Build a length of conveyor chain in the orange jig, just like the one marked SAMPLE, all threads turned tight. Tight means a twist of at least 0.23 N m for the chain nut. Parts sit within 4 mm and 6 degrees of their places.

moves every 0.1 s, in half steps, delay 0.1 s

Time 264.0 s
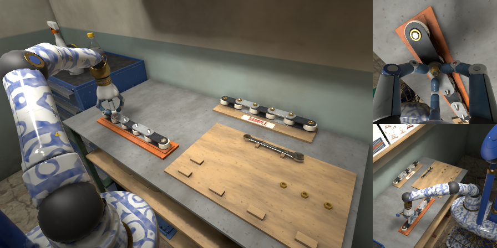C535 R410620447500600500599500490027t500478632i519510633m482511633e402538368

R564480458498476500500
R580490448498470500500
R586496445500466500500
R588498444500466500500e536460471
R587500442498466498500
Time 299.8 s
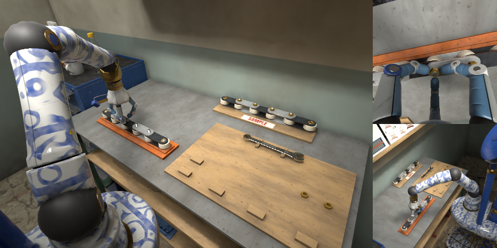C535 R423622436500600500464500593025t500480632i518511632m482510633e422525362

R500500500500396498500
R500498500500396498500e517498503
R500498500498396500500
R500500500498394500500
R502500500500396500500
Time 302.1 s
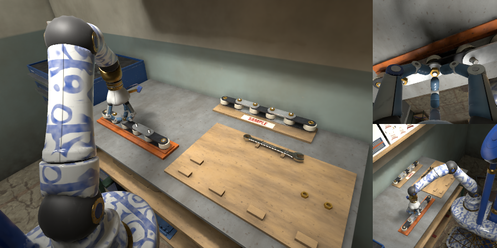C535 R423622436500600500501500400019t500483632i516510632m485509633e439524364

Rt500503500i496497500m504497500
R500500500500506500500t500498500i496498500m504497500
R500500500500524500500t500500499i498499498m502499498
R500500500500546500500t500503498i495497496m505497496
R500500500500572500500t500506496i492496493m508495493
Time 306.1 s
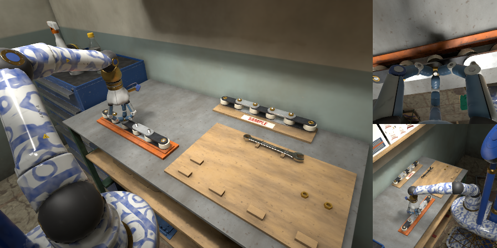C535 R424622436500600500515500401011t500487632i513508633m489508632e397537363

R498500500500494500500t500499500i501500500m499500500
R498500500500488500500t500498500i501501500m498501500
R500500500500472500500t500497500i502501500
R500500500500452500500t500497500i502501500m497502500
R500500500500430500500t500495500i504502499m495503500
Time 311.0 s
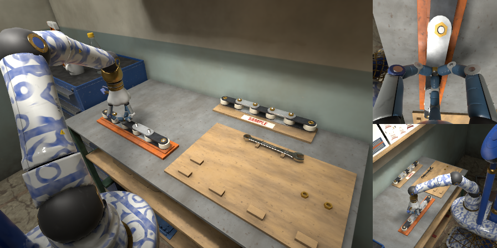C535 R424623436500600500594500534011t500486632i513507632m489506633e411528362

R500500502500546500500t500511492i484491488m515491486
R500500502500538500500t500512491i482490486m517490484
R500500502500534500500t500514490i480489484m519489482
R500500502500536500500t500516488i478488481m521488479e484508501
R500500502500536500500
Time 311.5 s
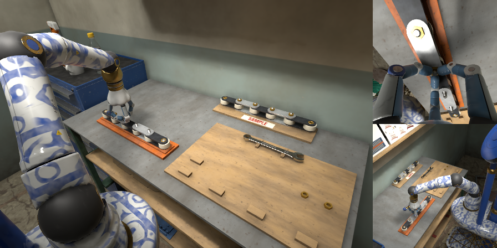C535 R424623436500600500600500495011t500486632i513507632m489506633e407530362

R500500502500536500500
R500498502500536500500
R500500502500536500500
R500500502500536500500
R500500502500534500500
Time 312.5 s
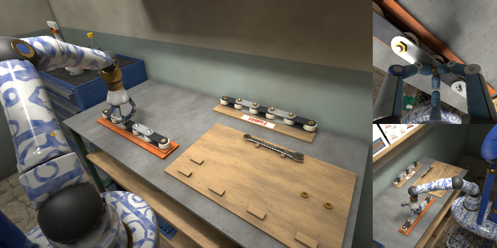C535 R424623436500600500588500452013t500486632i515506633m490508633e404531362

R502500502500464500500t500499500i501500500m500501500
R500500502500458500500t500498500m499502500
R500500502500472500500t500497500i503501500m499502500
R500502500500490500500t500497500i503501500m498502499
Rt500495500i505503500m494504499
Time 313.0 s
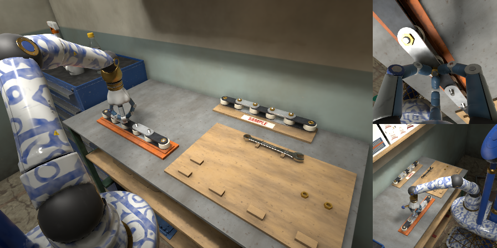C535 R424623436500600500598500478016t500483632i515507633m488509633e407530362

Ri504503500m492504499
Ri502503500m494502500
Rm497499500
hold
Rm500499500
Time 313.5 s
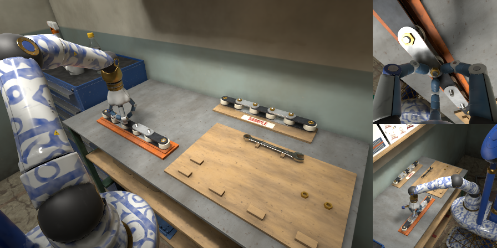C535 R424623436500600500598500478027t500479632i519510633m481511632e407530362

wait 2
R504478499
R511460494500496500500
R536466475500484500500e515478479
R562482457498474500500
R578492448498468500500
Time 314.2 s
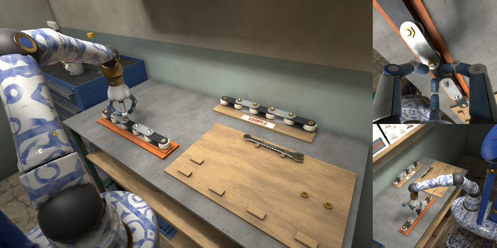C535 R430617432500600500599500486027t500479632i519510633m481511632e410525358

R584496445500464498500
R586500445500464498500
R586500445498464498500
R584500447498464500500
R584500445500466500500
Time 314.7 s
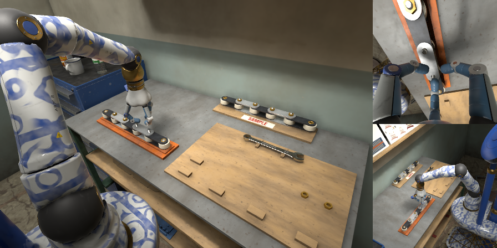C535 R453616418500600500598500520027t500479632i519510633m481511632e424517350

R586500445500466498500
R584498445500464498500
R584498445500464498500e532490486
R583500443498464498500
R584500445498464498500
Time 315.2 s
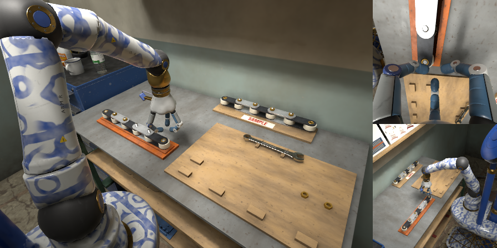C535 R476616403500600500586500552027t500479632i519510633m481511632e435513345

R586500446500464498500
R586500445500464498500
R584500445500466498500
R584498445500466498500
R584498445498464498500
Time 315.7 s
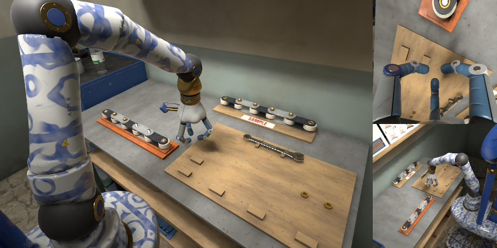C535 R500616388500600500563500577027t500479632i519510633m481511632e445513344

R584498445498464498500
R584500445500464498500
R583500443500464498500e544514509
R584498445500464498500e546516508
R584498445500464498500e551518503
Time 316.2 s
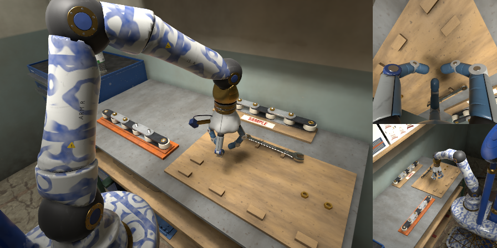C535 R524616373500600500533500594027t500479632i519510633m481511632e458516345

R584500445500464498500
R584500445500464498500
R584502445500464498500
R584504445500464498500
R584508445500464498500
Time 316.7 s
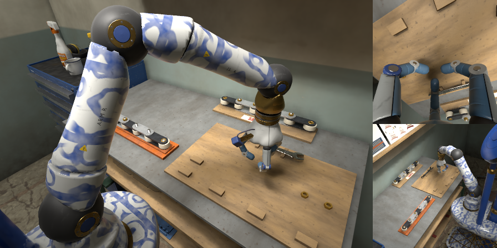C535 R545616359499600500502500600027t500479632i519510633m481511632e472521345

R582516445500466498500
R580524448499466496500
R567534456500468498500
R551542467500472498500e548540494
R531540482500482498500
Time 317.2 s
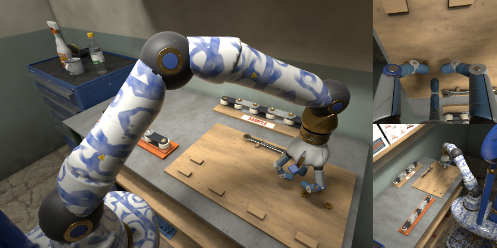C535 R568623344499600500467499595027t500479632i519510633m481511632e493534340

R513530494
R502516498
R498504500500500498500
hold
hold
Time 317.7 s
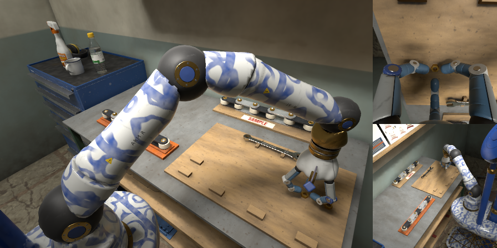C535 R571629343500600500462500593027t500479632i519510633m481511632e495536340

hold
hold
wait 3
R505510505500504500500
R508520511500508500500
R506526509500506500500
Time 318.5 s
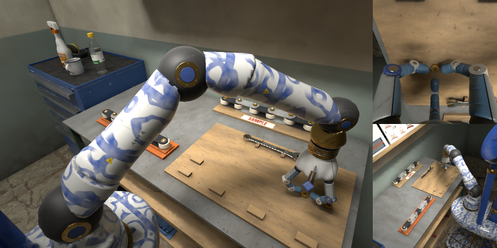C535 R572631344500600500465500594027t500479632i519510633m481511632e496538341

R502528502
R500522500
R500514500
R500506500
hold
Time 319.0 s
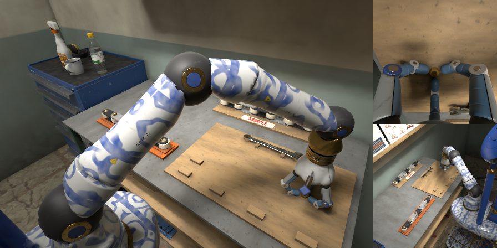C535 R572635344500600500466500594027t500479632i519510632m481511632e497540341

hold
Rt500504501i496498501m504498501
hold
Rt500504500m504498500
Rt500504500i496498500m504497500
Rt500504500i496498500m504497500
Ri496498500m504497500
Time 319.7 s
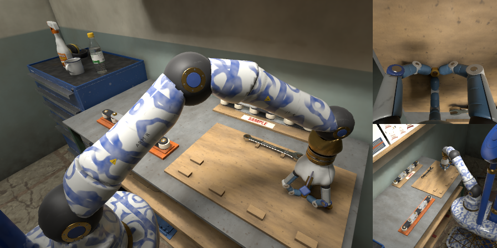C535 R572635344500600500466500594016t500484632i514508632m486508632e497540341

Rt500499500i499500500m501500500
Rt500501498i496498497m504498497
Rt500504497i493496495m507496495
Rt500506496i492495494m508495494
hold
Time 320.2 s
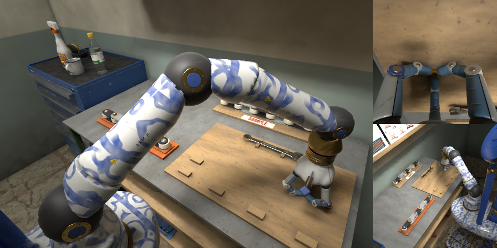C535 R572636344500600500466500594012t500485632i512507631m488507632e497540341

hold
R500486498i493496496
R498468500
R491446506500498500500
R482432511500490500500
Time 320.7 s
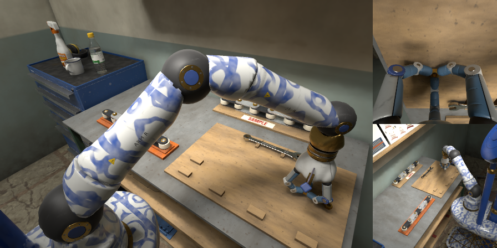C535 R571629345500600500465500594012t500486631i512507631m488506631e495537341

R459432523500474500500
R439442537500460500500
R427460545500452500500
R419478551498450502500
R416490551498452502500e441464502
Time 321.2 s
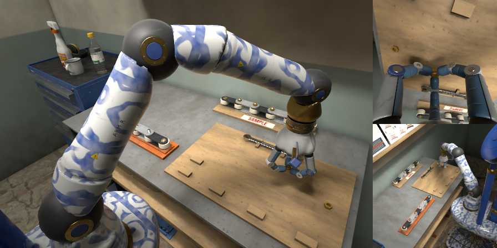C535 R555616355501600500434501575012t500486631i512507631m488506631e480523339

R414496554498452502500e443468500
R414500554500450502500e448472495
R416500551500450502500
R416500553498452502500
R416500553498452502500
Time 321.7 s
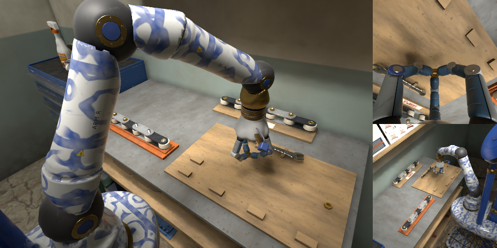C535 R531615369501600500407501537012t500486631i512507631m488506631e465515337

R416500553500452502500
R416500551500452502500
R416500551500452500500
R416500553500450500500
R416500553500450502500
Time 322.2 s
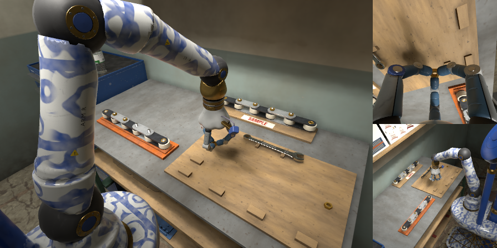C535 R507615383501600500401501490012t500486631i512507631m488506631e455511334

R416500553500452502500
R416500553500452502500
R416500553500452502500
R416500553500452502500
R416500551500452500500
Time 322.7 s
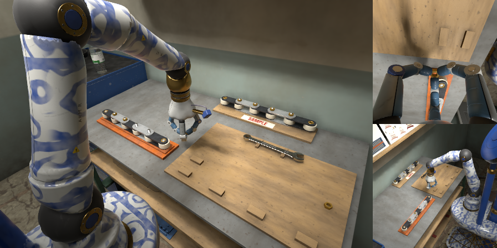C535 R483615397500600500416500446012t500486631i512507631m488506631e449511336

R416500551500452500500
R416500553500452502500
R418500553500452502500
R417500551500452502500e483508529
R416500553500450500500
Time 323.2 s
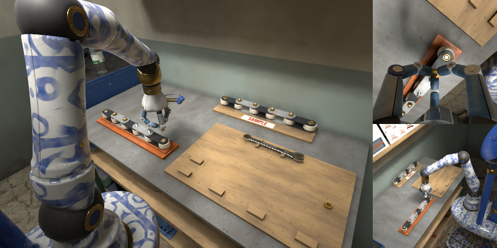C535 R460615411500600499449500414012t500486631i512507631m488506631e445512342

R416500553502452500500i493495495m507497496
R423502548500456502500
R432504540500462502500
R453508531502472502500
R472510517502482500500
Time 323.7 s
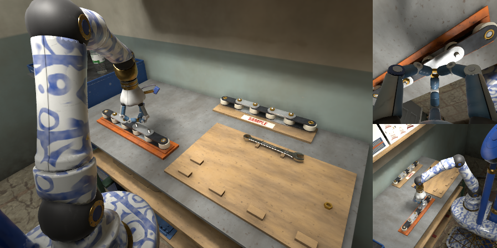C535 R440616423500600500485500401012t500486631i513506631m488507631e443516350

R487508508
hold
hold
hold
hold
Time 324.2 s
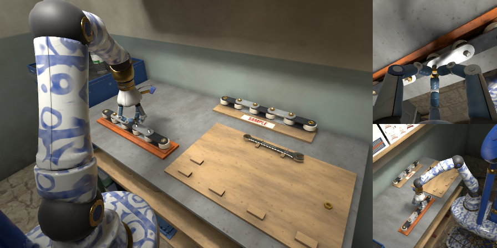C535 R439617424500600500489500401012t500486631i513506631m488507631e442517352

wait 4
R500506500
R498514502
R498514502
R500510500
R500506500
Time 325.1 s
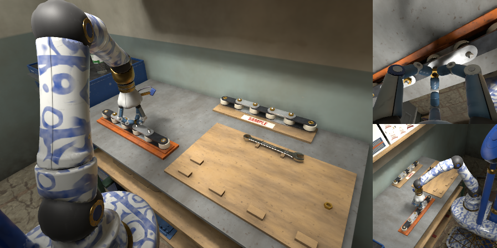C535 R438620425500600500489500401012t500486631i513506631m488507631e442517353

R500504500
hold
hold
hold
R502504500
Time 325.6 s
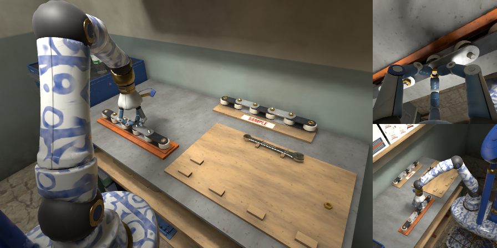C535 R438621424500600500489500401012t500486631i512506631m488507631e442517353

R502508500
Rm507495496
R502500500500504500500
R502498500500518500500
R502498500500538500500
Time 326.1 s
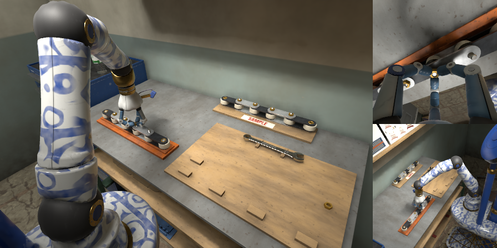C535 R438622424500600500483500401012t500486631i512506631m487507632e442518354

R502498500500568502500
R500498502500594502500
R500498502500604500500e476500500
R500498500500608500500
R502498500500608500500
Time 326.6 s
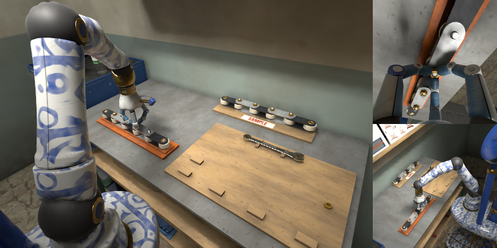C535 R438622424500600500415500447012t500486631i512506631m487507632e438518354

R502498500500606500500
R502498500500606500500
R500498500500608500500
R500498500500606500500e474500501
R500498500502606502500
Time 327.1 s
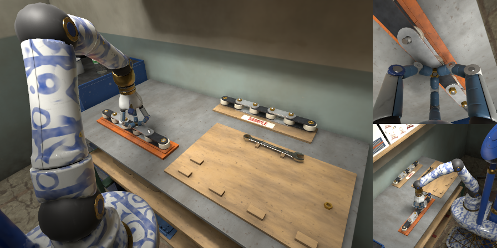C535 R438622424500600499411500545012t500486631i513506632m488507632e432518354

R500498500502606502500
R502498500500606500500
R500498500500606500500
R500498500500606502500
R500498500500606502500e474506502
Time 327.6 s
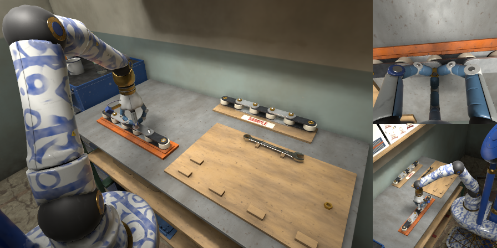C535 R439622425500600500492500600012t500485632i513506632m488507632e427518354

R500498500500606500500
R500498500500606500500
R500498500500606502500
R500498500500606502500e472508503
R498498498500606500500
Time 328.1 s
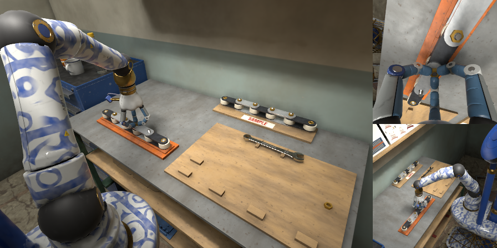C535 R439622425500600500581500559012t500485632i513506632m488506632e420521355

R498498500500606500500
R498498500500606500500t500505498m507495494
R498498500500606500500
R498498500500606500500e464514504
R500498500500606500500
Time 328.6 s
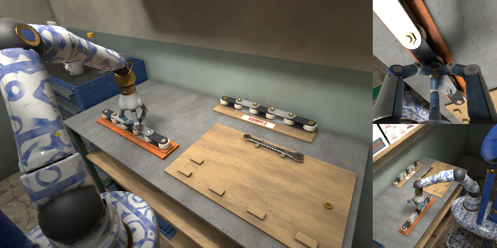C535 R439622424500600500593500462012t500486632i513506632m488507632e412524356

R498498500500606500500
R498498500500606500500
R498498500500606502500e465522506
R498498500500606502500
R498498500500598500500
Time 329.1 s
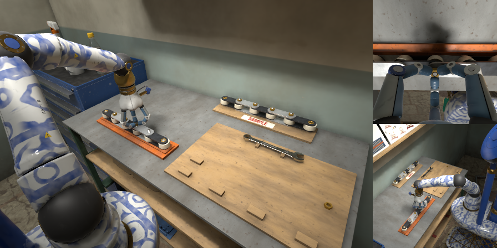C535 R439622424500600500526500403012t500486632i513506632m488507632e404528358

R498498500500560500500
R500498500500520500500t500504497i491496494
hold
hold
Rt500502498i495498497m503497497
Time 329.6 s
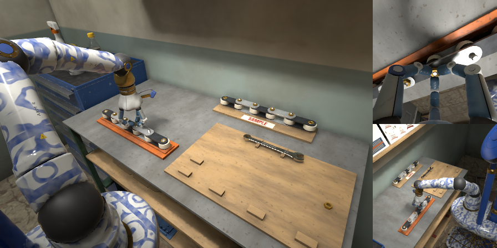C535 R439622424500600500489500401012t500485632i513506632m488506632e400531358

Rt500501500i500499500m501500500
R498500500500494500500t500499500i501500500m499501500
R498500500500488500500t500498500i502501500m499501500
R500500500500474498500t500497500m498501500
R500500500500454498500t500497500i502501499m497501500
R502500500498426500500t500496500i503502499m496502500
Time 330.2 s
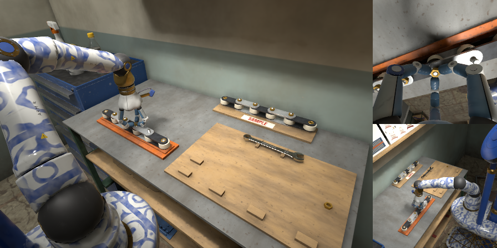C535 R438622424500600500510500401018t500482633i516508633m486508632e402529358

R502498500500404500500i504501500e528482495
R500498500500398500500i502501500
R500500498500396498500i500501500
R502500500500394498500i499501500
R502500500500396500500
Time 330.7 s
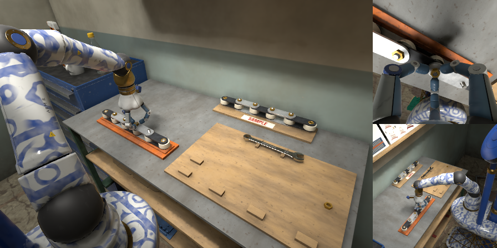C535 R439622424501600500588499452025t500479633i518510632m483510632e411524357

R500500500500396500500
R500498500500396500500
R500498500500396500500m499501501e526490496
R502500500500396500500
R500500500500394500500
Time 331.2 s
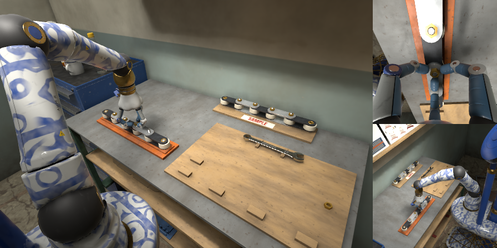C535 R438622425500600500588500548025t500479633i518510632m482510633e419521355

R500500500500394500500
R500500498500396500500
R502498500500396500500
R502498500500396498500e518496499
R500500500500396498500
